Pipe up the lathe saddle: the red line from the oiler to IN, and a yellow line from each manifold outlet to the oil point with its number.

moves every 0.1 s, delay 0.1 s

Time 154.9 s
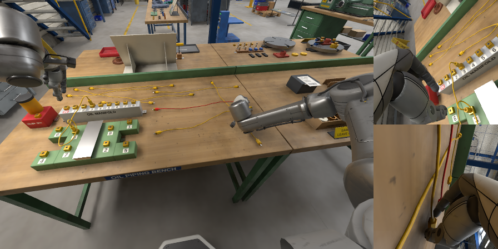C546 R589636411580551530465500594012t515531635i516571636m507547581r489543572e615559326 L395575357471595490532500405016t515472634i517427635m507453580r489457571e369501265 E491546

Rt501507500i501493500
R501502499t501508499i501492499
Rt501509499i501491499
Rt502509499i501492499
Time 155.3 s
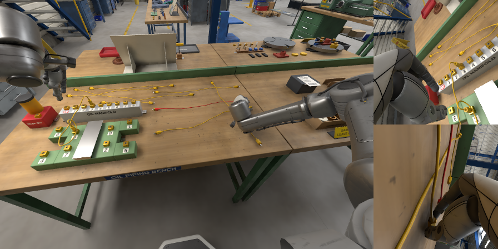C546 R589636411581551530465500594007t516534636i517566636m507547581r489543572e615559327 L395575357471595490532500405016t515472634i517427635m507453580r489457571e370501266 E491546

Rt502509499i501492499
Rt501511497i501491497m500500499r500500499
Rt502521492i503481492m500500497r500500497
Rt504531487i506472487m500500496r500500497
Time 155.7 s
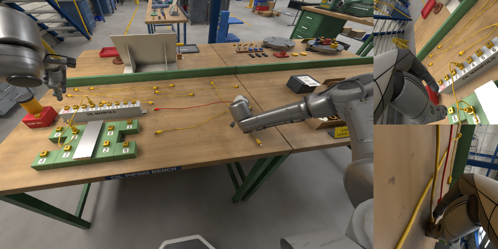C546 R589636412581551530465500594004t516535636i517563636m507547580r489543571e615558327 L395575357471595490532500405016t515472634i517427635m507453580r489457571e370501266 E491546

Rt504533486i506472487r500500497
Rt504532487m500500497r500500497
Rt504532487m500500497r500500497
Rt504532487m500500497r500500497
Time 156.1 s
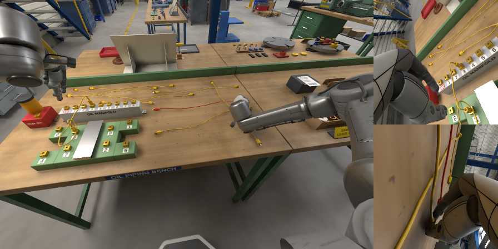C546 R589636412581551530465500594002t516537635i517562636m507547576r489544567e615558327 L395575357471595490532500405016t515472634i517427635m507453580r489457571e370501266 E491546

Rt504532487m500500497r500501497
R500501499t505538482i507466482m500500497r500501497
R500499499t505540481i507464481m500500497r500501497
R500493499t505540480i507464480m500500497
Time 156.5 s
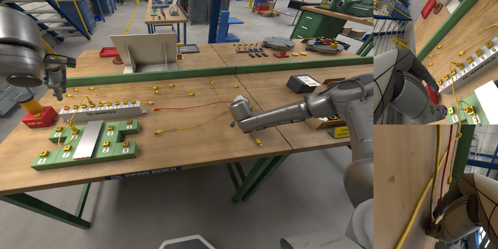C546 R589636411581551530465500594001t516537635i517562636m507548572r489544563e615558327 L395575357471595490532500405016t515472634i517427635m507453580r489457571e369501266 E491546

R500484499t505539481m500500497r500501498
R499477499499500503500t504536483i506466482m500501497
R496474498497500506500t503528489i504473488r500501499
R493474498496499509500t502520493i503481493m500501498r500501499
